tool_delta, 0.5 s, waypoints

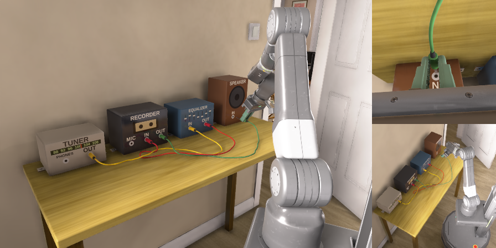R 278 396 1221, -34 84 43, -79 0 -61, 13. Camera 446, 0 33 94, 100 -1 0

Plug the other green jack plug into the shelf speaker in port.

R489499508500500500488
